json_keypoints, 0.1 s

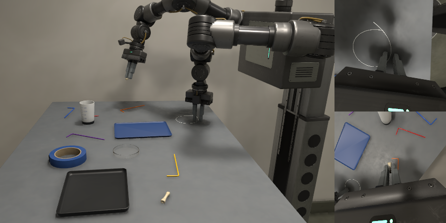R 630 -267 1020, 30 24 -92, 62 -78 0, 8. L 351 -75 865, 0 -1 -100, -80 60 0, 17. Base. Camera 791 1143 1317, -23 -92 -31, -97 23 3
{"right": {"points": [593.9, -296.0, 1130.9, 621.4, -255.9, 1020.3, 638.7, -277.6, 1020.2]}, "left": {"points": [350.4, -73.9, 985.2, 335.9, -63.3, 865.1, 365.6, -85.8, 865.3]}, "base": [0.0, 0.0, 0.000]}

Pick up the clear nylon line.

{"right": {"points": [593.8, -295.9, 1131.0, 623.7, -258.8, 1020.4, 636.3, -274.6, 1020.3]}, "left": {"points": [350.0, -73.7, 979.6, 335.4, -63.2, 859.5, 365.1, -85.7, 859.8]}}
